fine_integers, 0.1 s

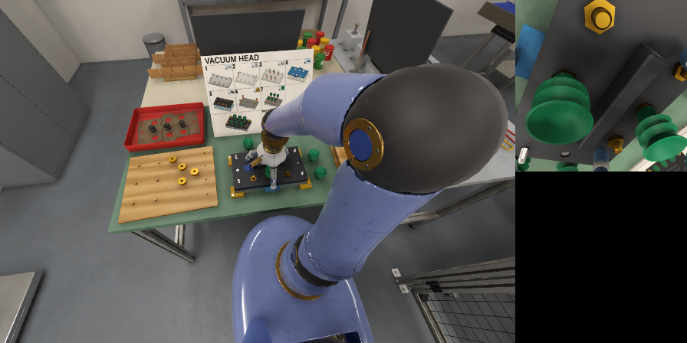R 388 43 59, 18 0 -98, 98 1 18, 142, tips 0 -84 146, 70 41 147, -71 41 147. Base. Head -9 57. Camera 9 141 635, 53 -8 -84, -15 -99 0
38834,4338,5922,21158,21333,1947,14210,0,-8354,14585,7042,4075,14686,-7085,4103,14684,0,0,0,-1496,10013

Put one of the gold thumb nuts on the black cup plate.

38408,4316,8607,21380,21556,1561,14163,0,-8372,14525,7082,4087,14671,-7092,4087,14680,-3,-14,0,-1491,9990
